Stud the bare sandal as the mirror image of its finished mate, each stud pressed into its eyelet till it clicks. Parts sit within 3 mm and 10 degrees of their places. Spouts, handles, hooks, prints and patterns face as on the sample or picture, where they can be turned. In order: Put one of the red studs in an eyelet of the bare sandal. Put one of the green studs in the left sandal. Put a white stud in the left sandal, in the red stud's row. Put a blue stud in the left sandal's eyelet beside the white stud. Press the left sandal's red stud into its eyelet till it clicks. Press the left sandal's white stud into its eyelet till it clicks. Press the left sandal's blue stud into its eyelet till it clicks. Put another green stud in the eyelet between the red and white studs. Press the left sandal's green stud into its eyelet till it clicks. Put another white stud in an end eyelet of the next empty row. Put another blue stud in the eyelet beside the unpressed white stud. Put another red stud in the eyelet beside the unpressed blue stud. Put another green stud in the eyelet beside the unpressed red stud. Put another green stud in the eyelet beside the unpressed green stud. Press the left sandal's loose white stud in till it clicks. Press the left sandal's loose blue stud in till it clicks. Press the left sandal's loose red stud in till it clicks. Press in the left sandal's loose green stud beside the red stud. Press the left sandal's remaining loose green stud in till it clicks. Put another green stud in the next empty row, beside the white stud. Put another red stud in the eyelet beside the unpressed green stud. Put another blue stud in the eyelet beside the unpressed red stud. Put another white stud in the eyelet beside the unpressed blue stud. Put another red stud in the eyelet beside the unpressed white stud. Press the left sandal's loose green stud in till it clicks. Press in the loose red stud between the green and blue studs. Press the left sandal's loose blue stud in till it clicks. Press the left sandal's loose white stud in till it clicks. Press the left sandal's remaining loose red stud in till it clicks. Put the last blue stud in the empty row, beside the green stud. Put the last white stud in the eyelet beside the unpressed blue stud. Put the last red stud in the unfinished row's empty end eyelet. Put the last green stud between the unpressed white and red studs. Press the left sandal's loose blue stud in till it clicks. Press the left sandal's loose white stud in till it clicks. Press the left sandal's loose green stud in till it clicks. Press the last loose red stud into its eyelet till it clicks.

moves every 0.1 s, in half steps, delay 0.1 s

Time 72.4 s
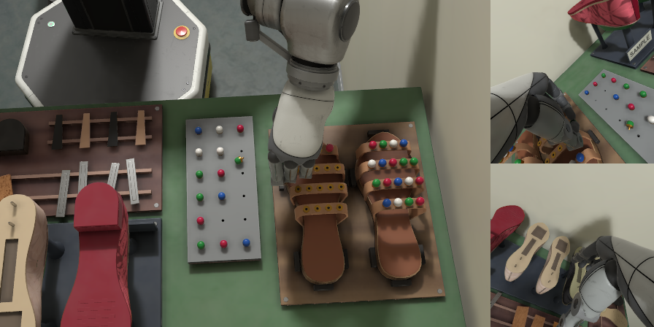C569 R401638317500600500491500400104t509490633i525612635m507613635r489613631e319598363 L516694326499600492521508598000t518459623i519438624m507453574r489456566e545647438

L556500542
L539512528
L521512517
L509506508502500499500
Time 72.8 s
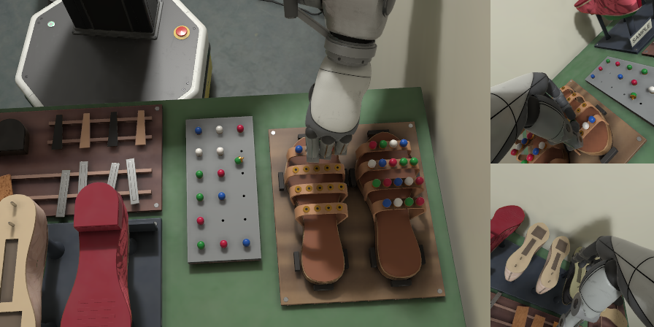C569 R401638317500600500491500400104t509490633i525612635m507613635r489613631e319598363 L527694333499600492521508598000t518459623i519438624m507453574r489456566e549639448

hold
hold
hold
L497508503
L497516503
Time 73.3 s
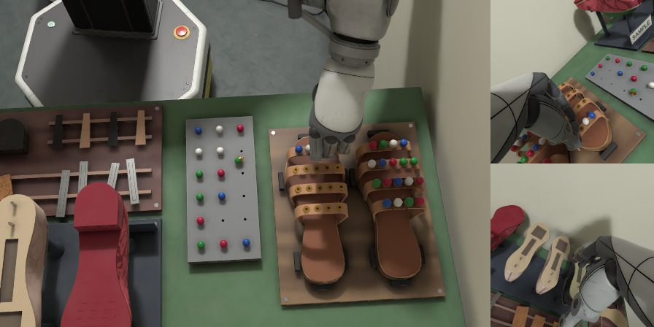C569 R401638316500600500491500400104t509490633i525612635m507613635r489613631e319598363 L528695334499600493521507598000t518459623i519438624m507453574r489456566e549639448

L499516502
L499510502
L499506502
L499504502
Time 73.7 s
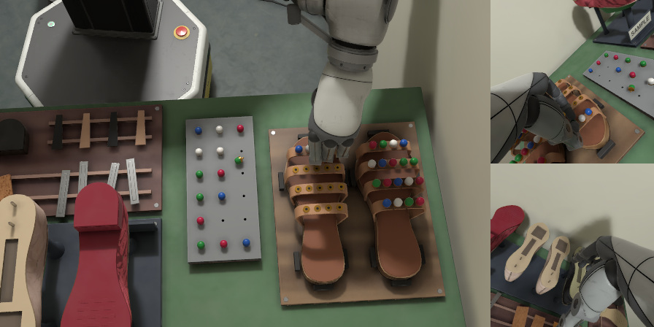C569 R401638316500600500491500400104t509490633i525612635m507613635r489613631e319598363 L527699334499600493521507598000t518459623i519438624m507453574r489456566e549641448

hold
Lt499497499
L499498502t499497499
Lt499497499
Lt499497499
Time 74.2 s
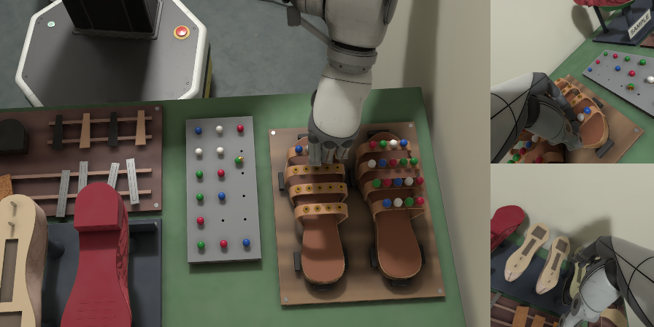C569 R401638316500600500491500400104t509490633i525612635m507613635r489613631e319598363 L528700334499600493521507598000t518459623i519438624m507453574r489456566e548642448

Lt500499500i500501500
Lt500501500i500499500
hold
Lt500502500i500498500
Lt500502500m500500501r500500501
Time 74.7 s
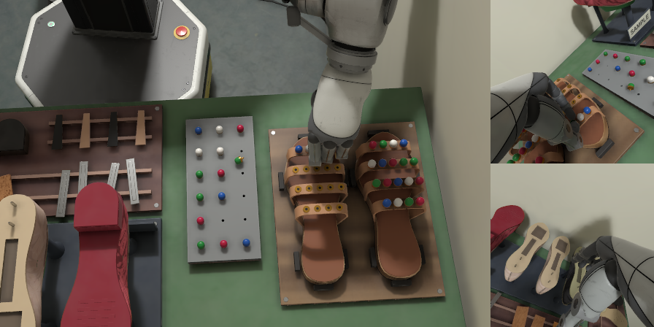C569 R401638316500600500491500400104t509490633i525612635m507613635r489613631e319598363 L528700334499600493521507598000t518460623i519438624m507453574r489456566e548642448

Lm500500502r500501503
L497490503t500502500i500499500r500501504
L497484503t501497500i500502500m500500505r500501504
L499482502t501494500i500505500r500500503
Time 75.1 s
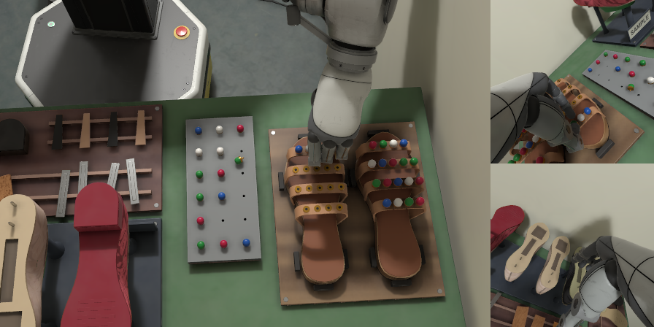C569 R401638316500600500491500400104t509490633i525612635m507613635r489613631e319598363 L527699334499600493521507598002t518462623i519436624m507453576r489457569e548641448

L500486500
L501488498t501494500i501505500
L501492496t500499500
L501498496t501496498i501504498r500500499
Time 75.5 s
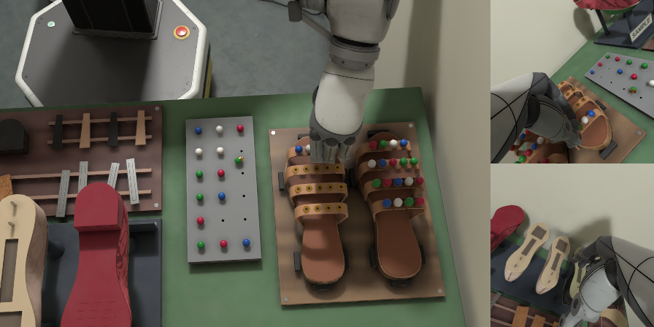C569 R401638316500600500491500400104t509490633i525612635m507613635r489613631e319598363 L528696333499600493521507598000t519455623i519441624m507453580r489456571e549640448

L499502498t501493497i501507496m500500497r500500497
L498506501t501490496i501509495
L499508502t500496499i500503499m500500496r500500497
L499510502m500500497r500500497
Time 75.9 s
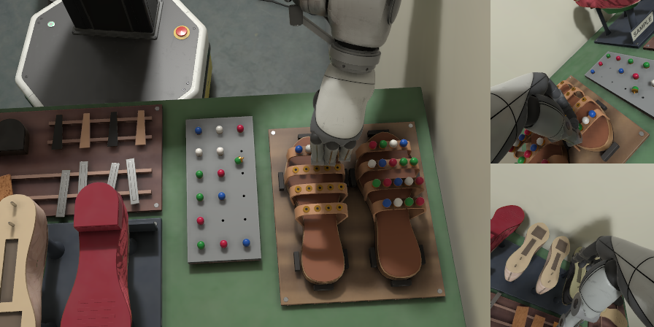C569 R401638316500600500491500400104t509490633i525612635m507613635r489613631e319598363 L528698332499600493521507598000t519454622i519443623m507453577r489456569e549640447

L499514502t500498499m500500497r500500497
L499524504m500500497r500499498
L499532504t501496499i501505497
L499530504t501494499i501507496m500499497r500499498
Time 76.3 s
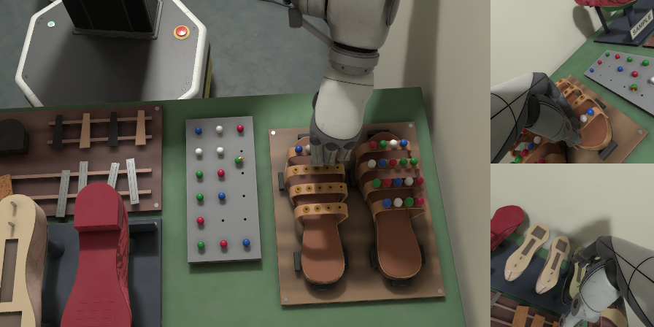C569 R401638317500600500491500400104t509490633i525612635m507613635r489613631e319598363 L528699333499600492521508598000t519454620i519442624m507453573r489456566e548642447

Lm500500497r500499497
L501528502m500500497
Lm500499497r500499497
L501524502t501494499m500499498
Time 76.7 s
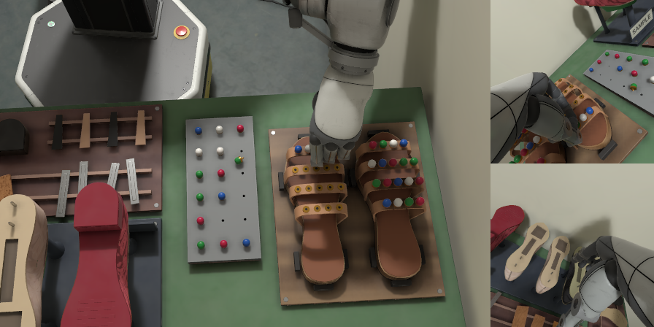C569 R401638317500600500491500400104t509490633i525612635m507613635r489613631e319598363 L528699333499600492521508597000t519454619i519442623m507453570r489455563e548642447

L501506502t501497500i501504498m500500501r500500501
L496488501t499502502i500499500m500500505r500501506
L482480503t498510503i499492501m500501506r500503508
L464478506t498512502i499490501m499501509r500502507
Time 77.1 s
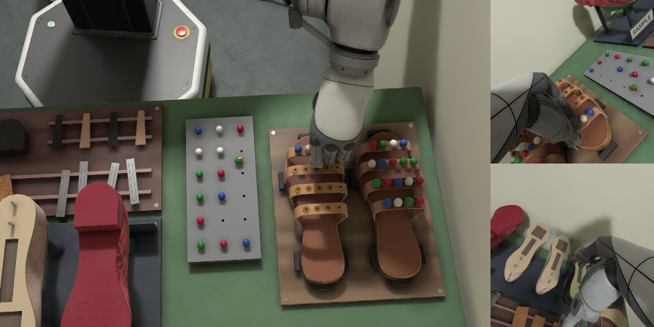C569 R401639316500600500491500400104t509490633i525612635m507613635r489613631e319599363 L528698332499600493521507598000t519455620i520441623m507452572r489455565e549641447

L443486510r500501505
L424498511m500500505
L413508510
L409516510
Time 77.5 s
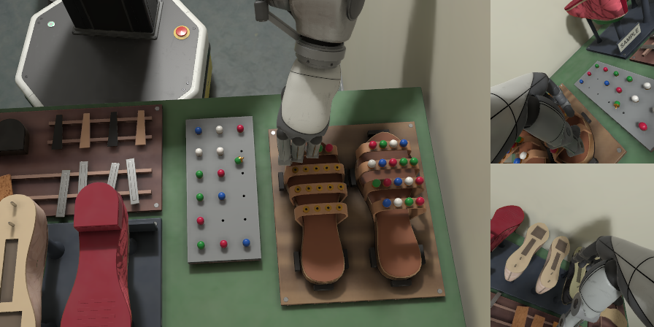C569 R401638317500600500491500400104t509490633i525612635m507613635r489613631e318598363 L515697334499600493521507598007t517466622i519432624m507453580r489457571e547645447

L408522512
L412524513
L428524510
L448520507
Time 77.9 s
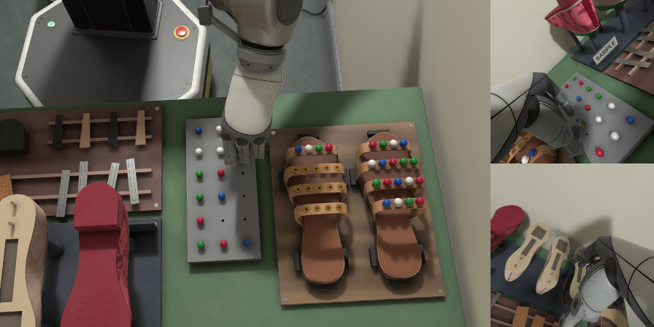C569 R401638316500600500491500400104t509490633i525612635m507613635r489613631e319598363 L496702336499600493520507598008t517466622i519432624m507453580r489457571e540657445

L470514504
L487506504
hold
hold
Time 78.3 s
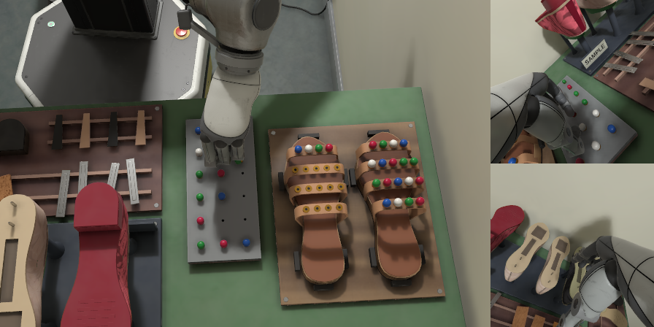C569 R401638316500600500491500400104t509490633i525612635m507613635r489613631e319598363 L490705337499600493521507598008t517466622i519432624m507453580r489457571e537663443

hold
Le490514501
Le470540504
Le454558507
Le445562505
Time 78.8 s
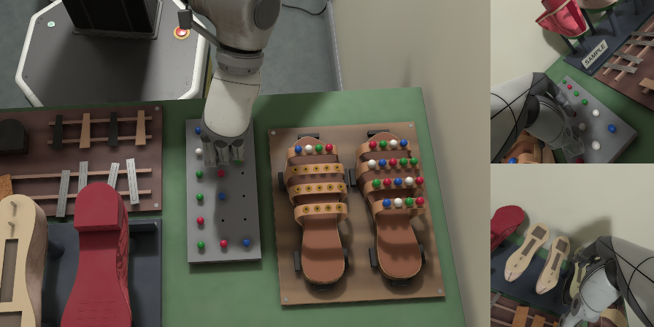C569 R401638316500600500491500400104t509490633i525612635m507613635r489613631e319598363 L490705337499600493521507598008t517466622i519432624m507453580r489457571e534667444

Le440562503
Le449550498
hold
L498498501
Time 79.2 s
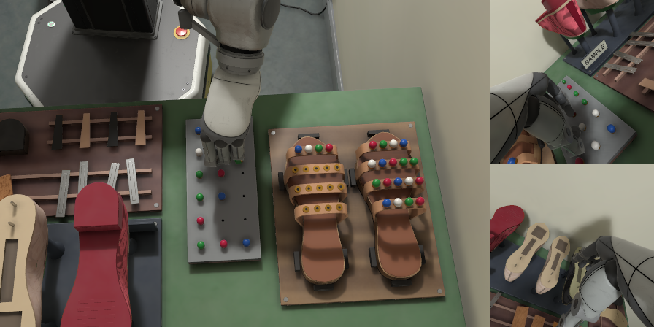C569 R401638316500600500491500400104t509490633i525612635m507613635r489613631e319598363 L490705337498600493521507598008t517466622i519432624m507453580r489457571e522679446

hold
hold
L499498502
L497504503
L493518504
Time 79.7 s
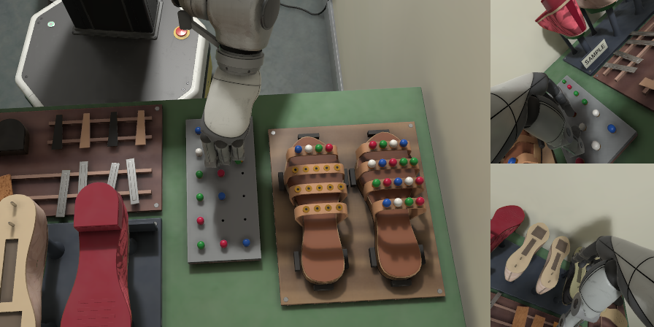C569 R401638316500600500491500400104t509490633i525612635m507613635r489613631e319598363 L490705337499600493521507598008t517466622i519432624m507453580r489457571e522680446

L490524503t501497500i500503500
L492520502t501496500i500505500
L497512503t501496500i500505500
L499506502t501496500i501505500
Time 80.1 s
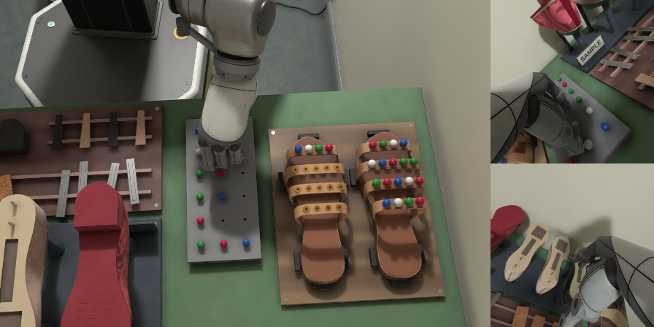C569 R401638316500600500491500400104t509490633i525612635m507613635r489613631e319598363 L489709337499600493521507598005t517464622i519434624m507453580r489457571e520681447

Lt501496500i501505500
Lt501496500i501505500
Lt500499500i500501499
Lt500497499i500503498m500500499r500500498
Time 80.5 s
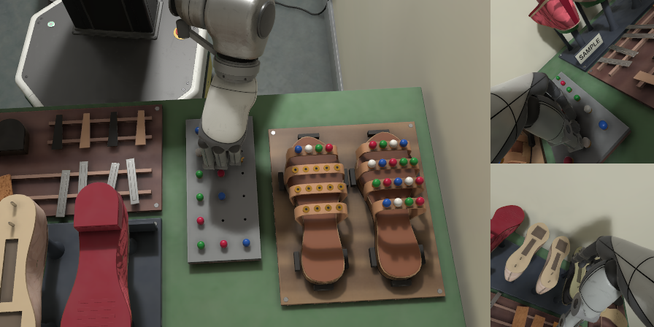C569 R401638316500600500491500400104t509490633i525612635m507613635r489613631e319598363 L489710337499600493521507598000t518461622i519439625m507453580r489457571e520682447

Lt500496498i500504497m500500496r500500497
Lt501495498i501505498r500500497
L499496502m500500496r500500497
L499488502t500496499m500500497r500500497
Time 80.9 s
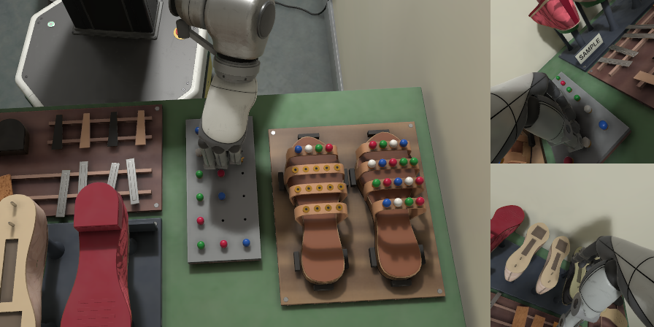C569 R401638316500600500491500400104t509490633i525612635m507613635r489613631e319598363 L489711337499600493521507598000t518461622i519439623m507453577r489457569e520682447

L501478502t500496499i500503499m500500497r500500497
L508470500m500500497r500499497
L518466497t500497499i500502499
L537462491
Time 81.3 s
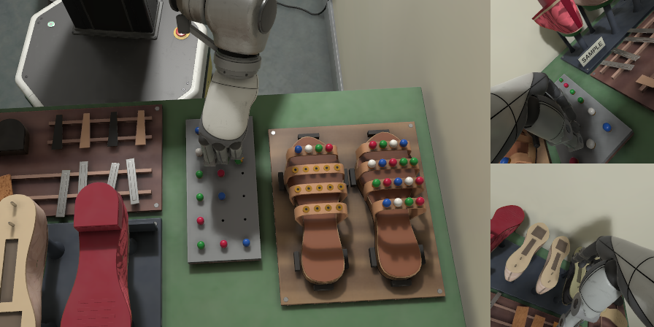C569 R401638316500600500491500400104t509490633i525612635m507613635r489613631e319598363 L490707337499600493521507598000t518460622i519440624m507453573r489456565e521680446

L556462486m500500501r500499500
L572464483
L582464481
L586468479
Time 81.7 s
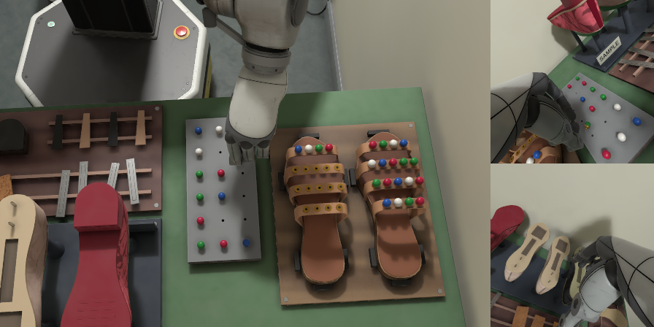C569 R401638316500600500491500400104t509490633i525612635m507613635r489613631e319598363 L502700334499600493521507598000t518460622i519440624m507453573r489455564e528673444

L588472479e527464486
L588476479
L586480479
L572488483
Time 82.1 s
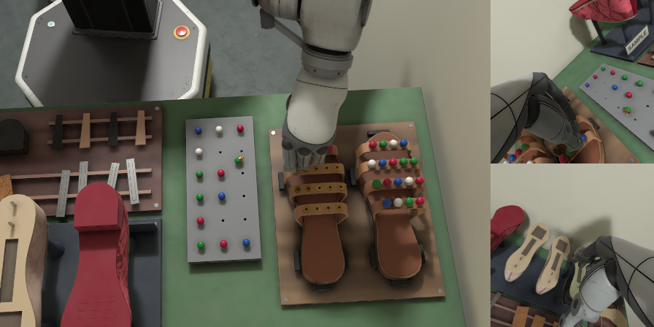C569 R401638316500600500491500400104t509490633i525612635m507613635r489613631e319598363 L521694329498600493521507598000t518460622i519440624m507453573r489455564e535664442

L555494488
L532496495
L512498499
hold
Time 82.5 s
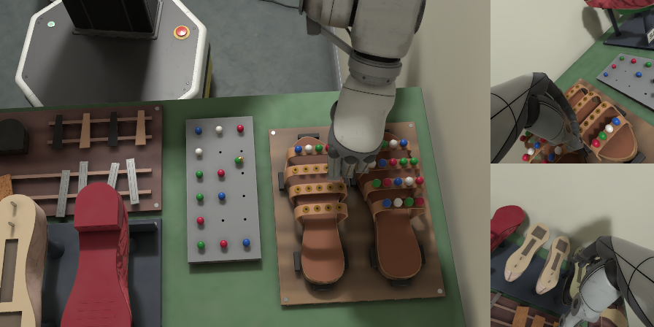C569 R401638316500600500491500400104t509490633i525612635m507613635r489613631e319598363 L533693325498600493521507598000t518460622i519440624m507453573r489455564e538659440

hold
hold
hold
L497508503
L495518504
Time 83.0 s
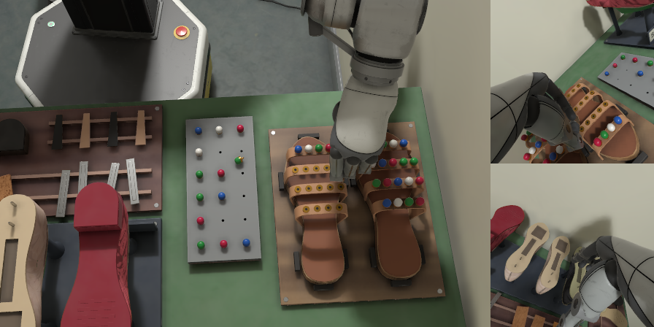C569 R401638316500600500491500400104t509490633i525612635m507613635r489613631e319598363 L534693325499600493521507598000t518460622i519440624m507453573r489455564e538659439

L497516505
L499510502
L499506502
L499504502
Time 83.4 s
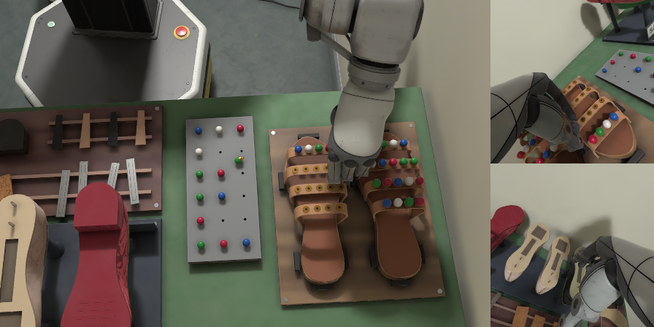C569 R401638316500600500491500400104t509490633i525612635m507613635r489613631e319598363 L533697326499600493521507598000t518460622i519440624m507453573r489455564e537661440

L499500502
hold
hold
Lt500498499i500502499
Lt500501500i500501500
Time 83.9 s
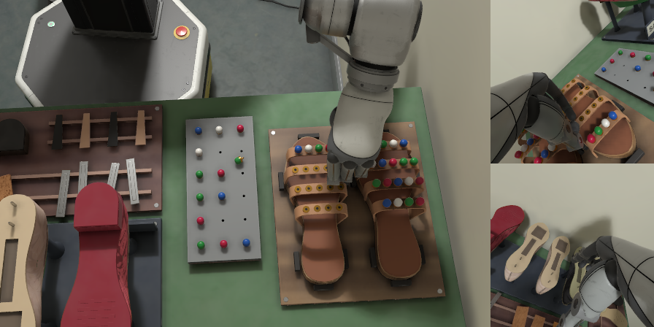C569 R401638316500600500491500400104t509490633i525612635m507613635r489613631e319598363 L533697326499600493521507598000t518460622i519439624m507453573r489455564e537661440

Li500499500
Lt500501500
L499498502t500502500i500498500
Lt500501500i500498500m500500501r500500501
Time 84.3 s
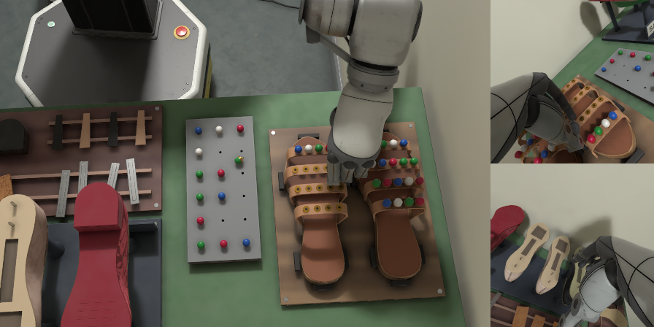C569 R401638316500600500491500400104t509490633i525612635m507613635r489613631e319598363 L533697326499600493521507598000t518461622i519439624m507453573r489455564e537661440

L499494502t499502500i499496500m500500503r500501503
L499486502t499504500i499495500m500500505r500501505
L493478498m499500505r500501505
L482474489m499500502
